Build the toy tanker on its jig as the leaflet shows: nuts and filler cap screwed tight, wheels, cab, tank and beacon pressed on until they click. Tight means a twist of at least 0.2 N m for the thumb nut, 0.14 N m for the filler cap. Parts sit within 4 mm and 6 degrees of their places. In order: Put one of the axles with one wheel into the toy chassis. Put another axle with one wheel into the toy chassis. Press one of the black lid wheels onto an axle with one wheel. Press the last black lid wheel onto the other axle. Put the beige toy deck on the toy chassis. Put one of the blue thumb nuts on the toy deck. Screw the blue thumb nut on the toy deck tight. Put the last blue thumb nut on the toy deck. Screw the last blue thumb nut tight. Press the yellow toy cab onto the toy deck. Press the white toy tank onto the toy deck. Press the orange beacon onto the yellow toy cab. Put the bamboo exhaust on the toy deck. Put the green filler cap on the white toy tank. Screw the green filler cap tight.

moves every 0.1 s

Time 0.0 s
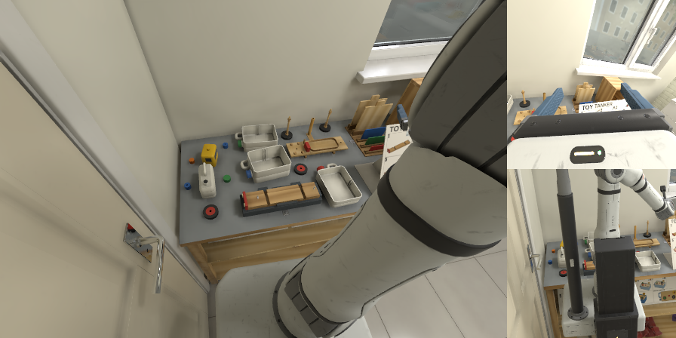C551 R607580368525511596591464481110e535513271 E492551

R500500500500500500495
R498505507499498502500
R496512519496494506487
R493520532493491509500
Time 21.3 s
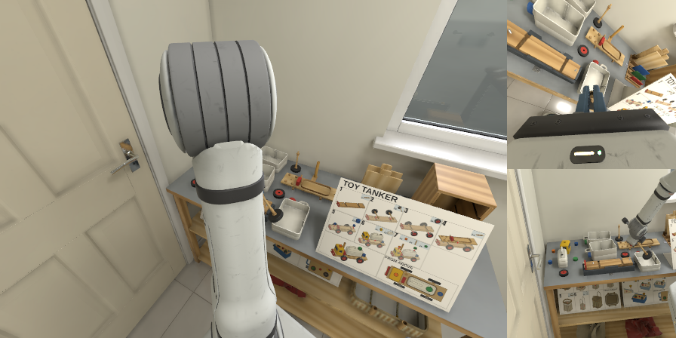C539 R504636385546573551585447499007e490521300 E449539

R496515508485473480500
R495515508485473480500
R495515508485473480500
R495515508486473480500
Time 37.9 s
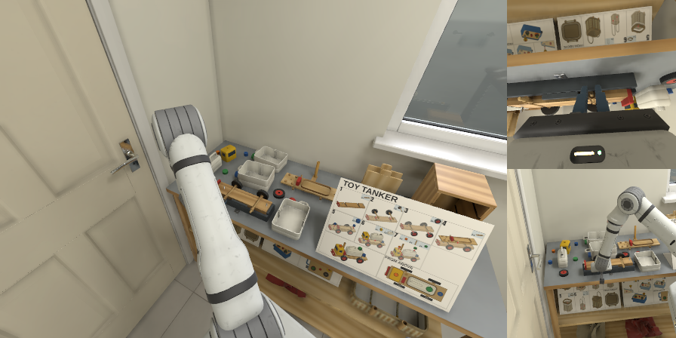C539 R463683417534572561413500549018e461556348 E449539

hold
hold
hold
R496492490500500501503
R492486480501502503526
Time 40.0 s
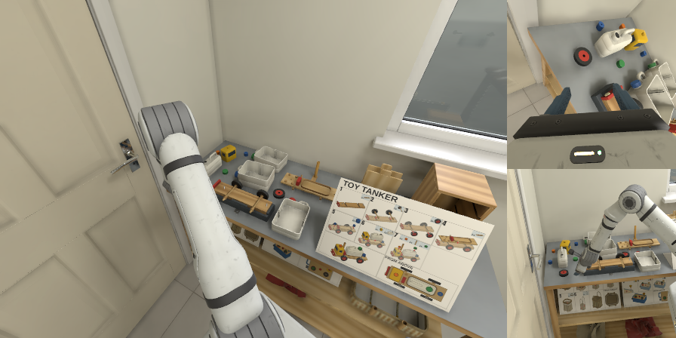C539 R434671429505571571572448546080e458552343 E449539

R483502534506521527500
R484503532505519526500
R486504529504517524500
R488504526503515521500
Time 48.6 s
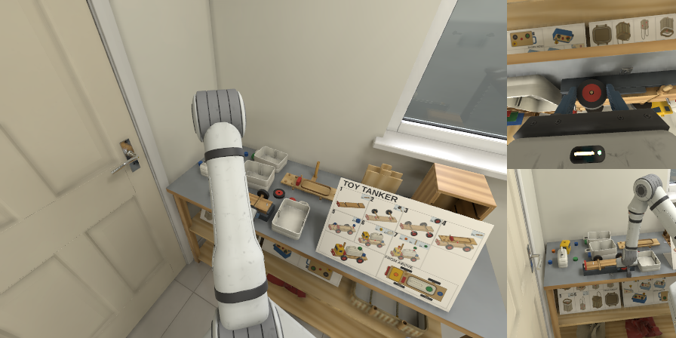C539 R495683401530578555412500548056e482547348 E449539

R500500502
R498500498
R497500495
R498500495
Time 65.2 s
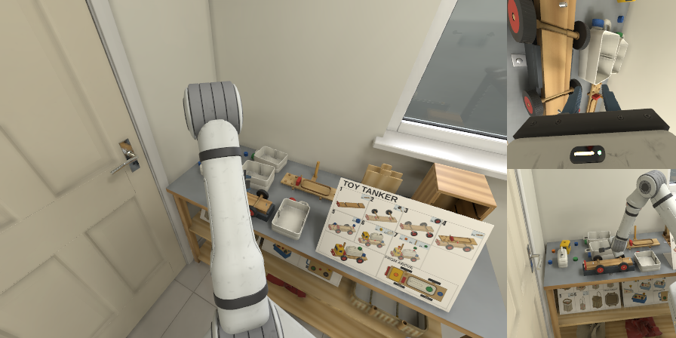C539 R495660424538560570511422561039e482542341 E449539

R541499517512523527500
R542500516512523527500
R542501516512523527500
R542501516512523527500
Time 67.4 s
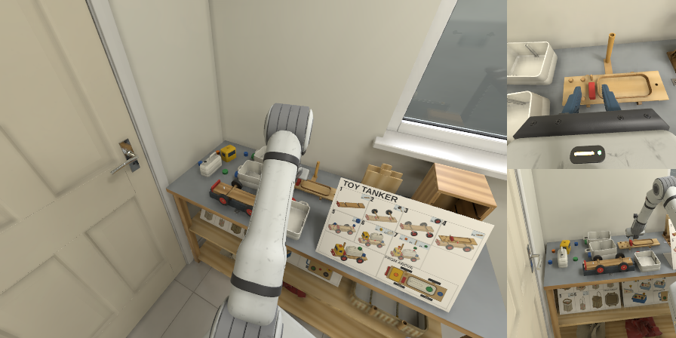C539 R552670449533569564589500454039e517558355 E449539

R501507503500500500495
R503515507500501500491
R504519509
R504518508500500500496
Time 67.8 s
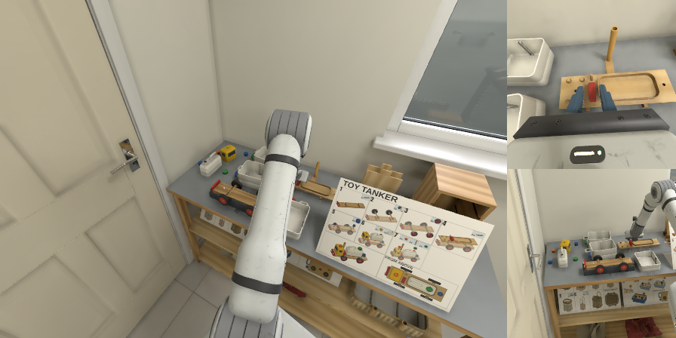C539 R553676451534570563588500453030e518562358 E449539

R503516506
R503514505
R502510505
R502507503
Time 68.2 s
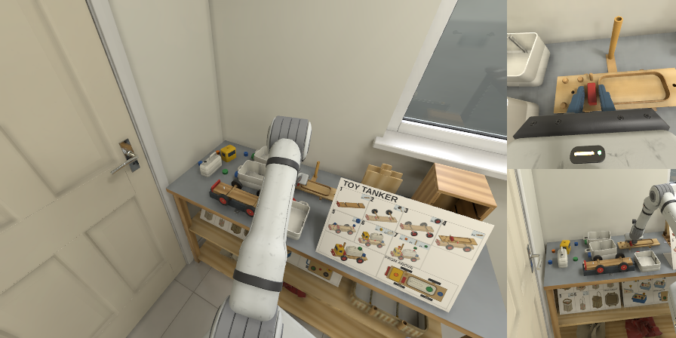C539 R555682454534570563588500453027e520568361 E449539

R501504501
R500501500500501500480
hold
hold
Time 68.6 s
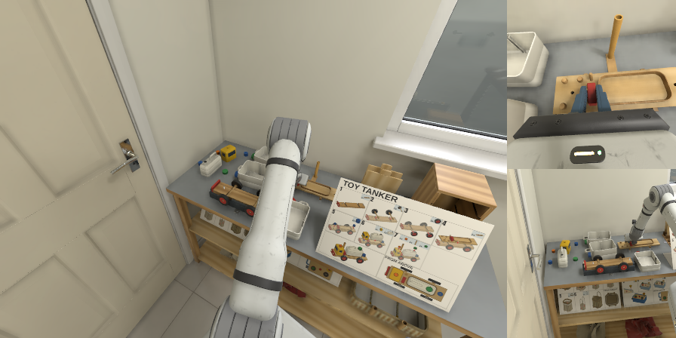C539 R555683454534570563588500452016e520569362 E449539

R500500500
hold
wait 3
R499487500
R497472499
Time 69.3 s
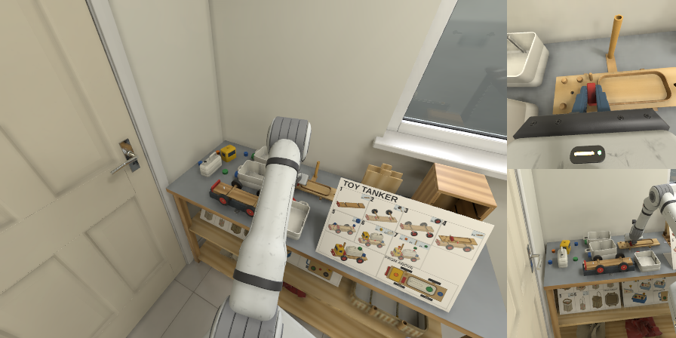C539 R555682454534570563588500452015e519568361 E449539

R489459497
R479454494
R466457490
R456464485
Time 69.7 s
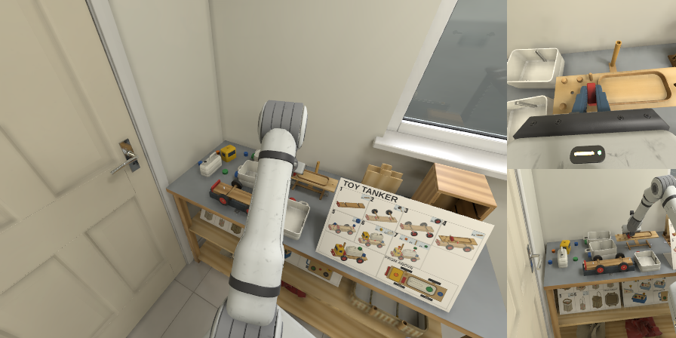C539 R548665452534569563588501452015e512554352 E449539

R450476481
R446486478
R444494476
R444497476
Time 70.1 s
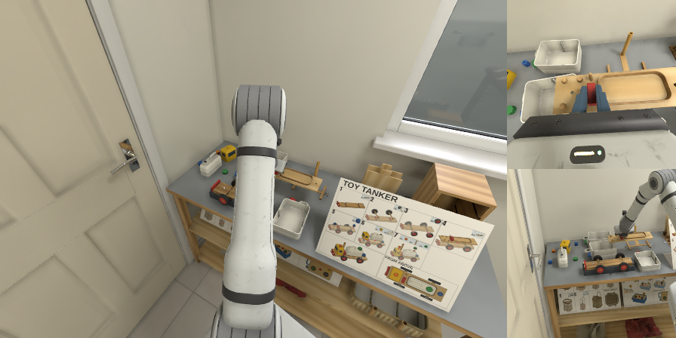C539 R523655442534569563588500452015e500544345 E449539

R444500475
R444502475
R444504474
R445505474
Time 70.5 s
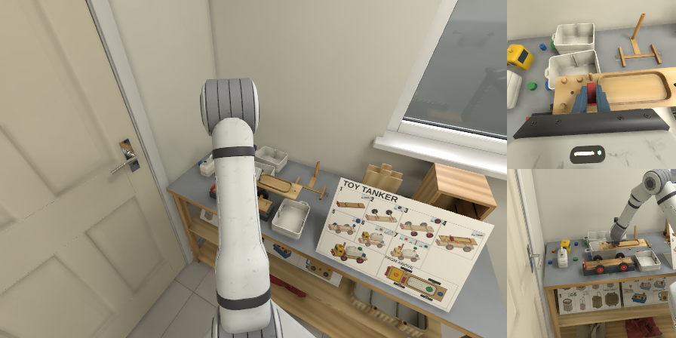C539 R498656431534569563588500452015e487540340 E449539

R448506474500500500500
R451508475
R457509477
R463509480
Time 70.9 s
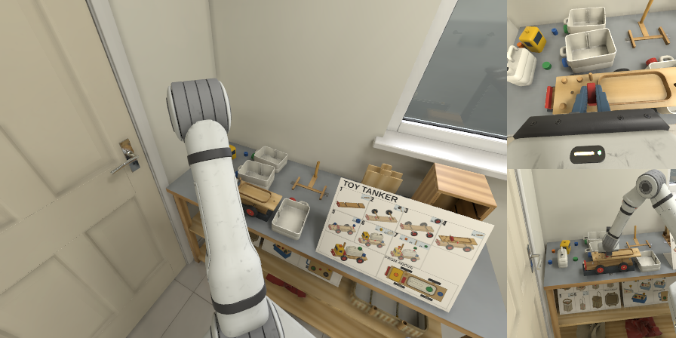C539 R477659420534569563588501452015e474540336 E449539

R470508483
R475507485
R481505489
R487504492
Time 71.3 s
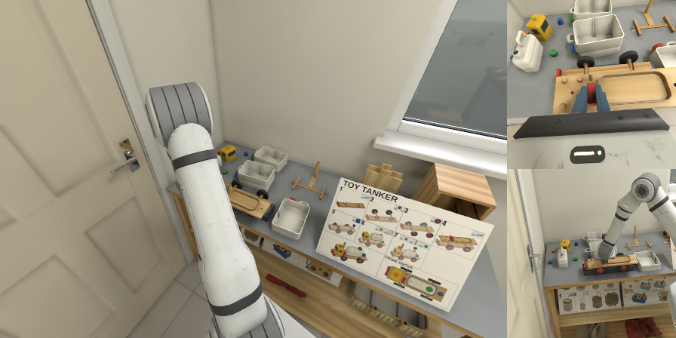C539 R467662413534569563588501452015e467541335 E449539

R493502496
R497501498
hold
hold
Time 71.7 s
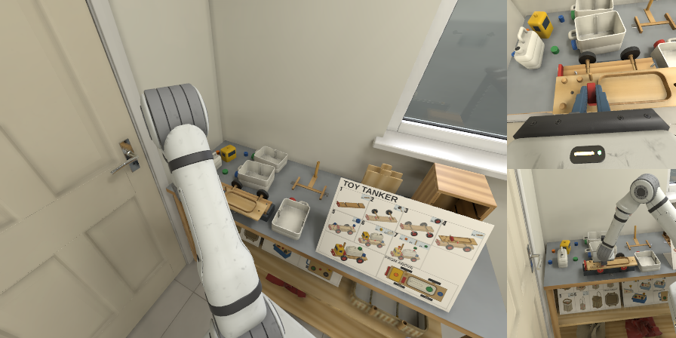C539 R464663412534570563588501452015e465541334 E449539

R500499500
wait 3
R504500507
R508500515
R512501521500500499500
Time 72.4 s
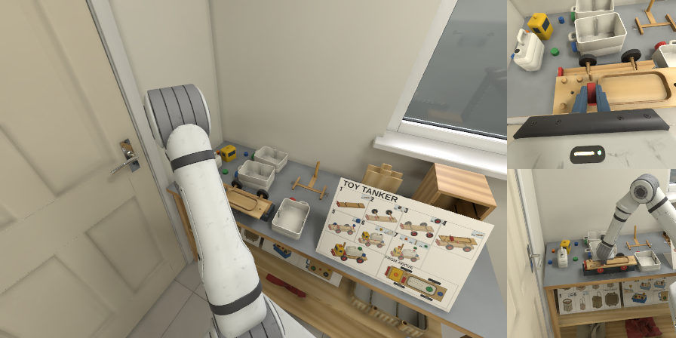C539 R465663415534570563588501452015e467542336 E449539

R513501524
R512500523500499499500
R511501520
R508503515
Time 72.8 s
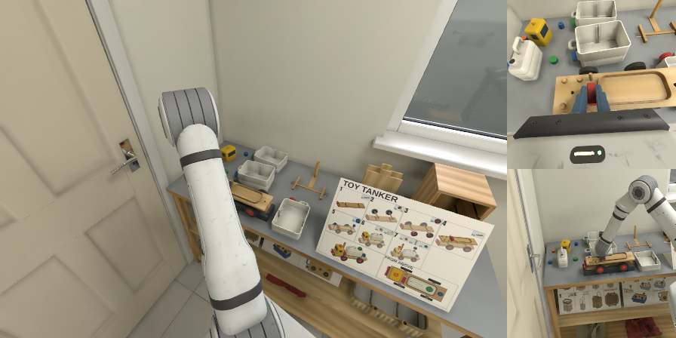C539 R470664425534569563588500453015e470545341 E449539

R505507510
R502508505
R501507501
R501504500
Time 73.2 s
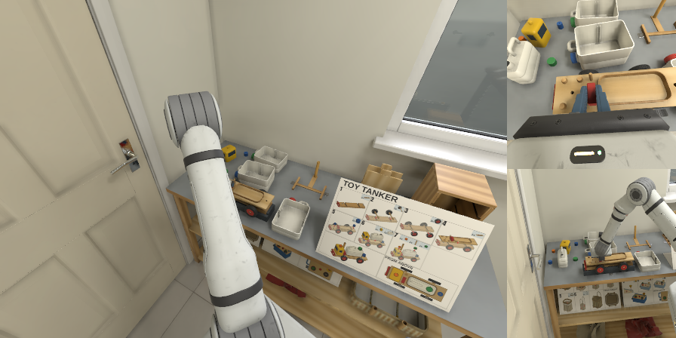C539 R472667428534569564588500453015e470548344 E449539

hold
hold
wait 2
R499500500500499500500
R499501500
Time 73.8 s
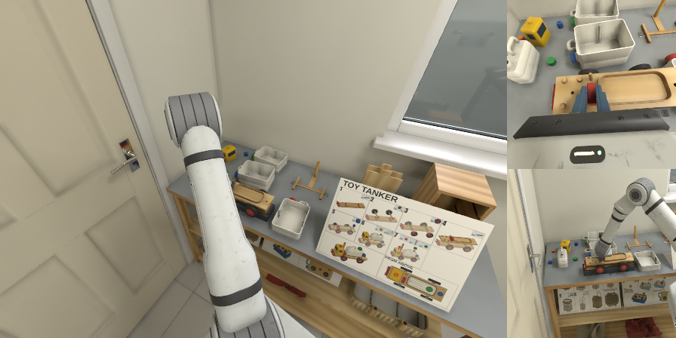C539 R472668428534569564588500453015e470548345 E449539

R500502500
R501502499
R500503499
R500503500
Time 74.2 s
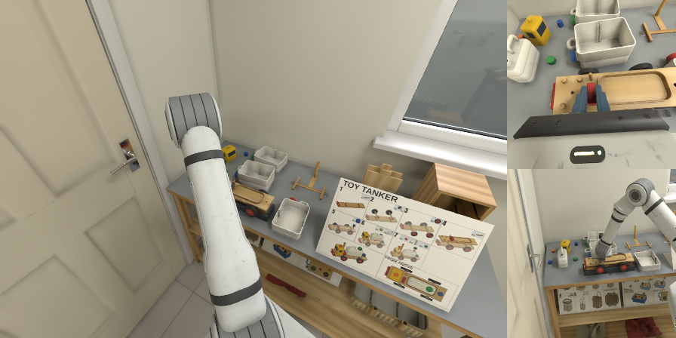C539 R472669428534569564589500453015e470549345 E449539

R500503500
R500503500
R500504500
R500504500
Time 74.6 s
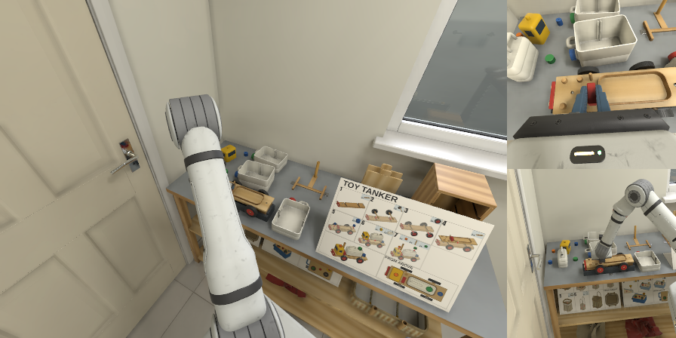C539 R472671428534569564588500453015e469550346 E449539

R500503500
R500503500
R500504500
R500503500
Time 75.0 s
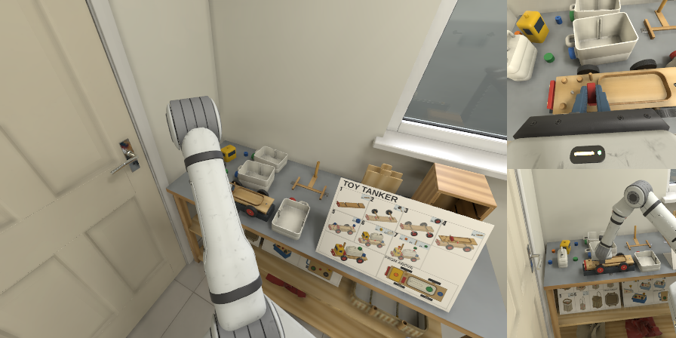C539 R472672428534569564588500453015e469551347 E449539

R500501500500500500500
hold
hold
R500500500
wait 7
R500500500500500500510
R500500500500500500509
hold
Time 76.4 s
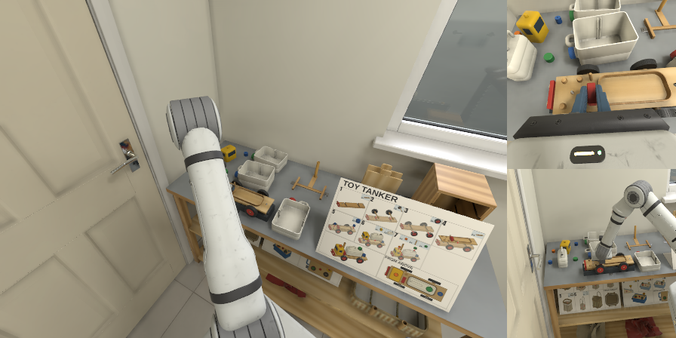C539 R472673428534569564588500453020e469551347 E449539

hold
hold
hold
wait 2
R499487496
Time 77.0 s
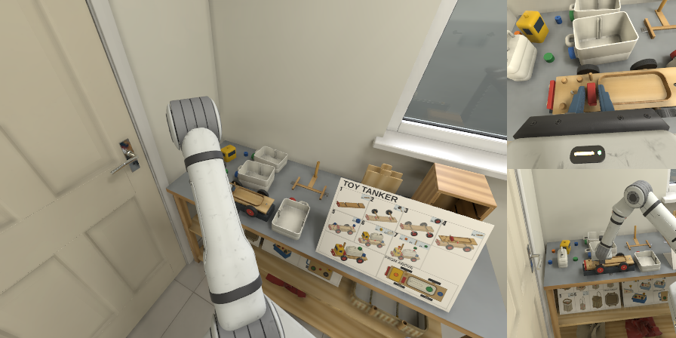C539 R472672428534569564588500453024e469551347 E449539

R499474491
R506467482498500501500
R513467476496500502500
R518471474495500503500
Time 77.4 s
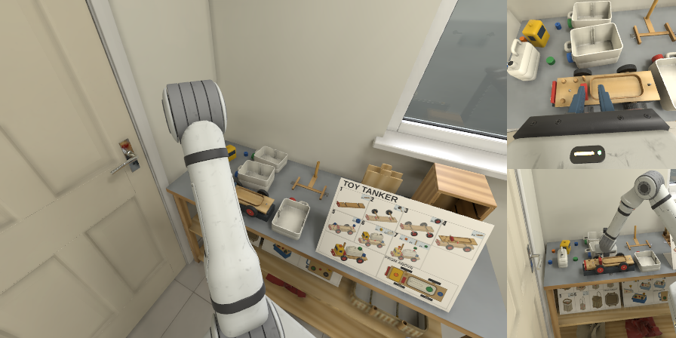C539 R475658420532572561589500454024e474540337 E449539

R519477474495500503500
R517483478496500502500
R514487483497501501500
R508492490498501501500
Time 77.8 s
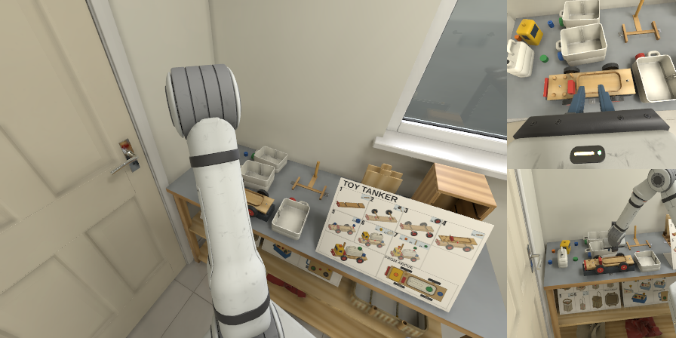C539 R482651411530576557588500453024e481532326 E449539

hold
hold
hold
hold
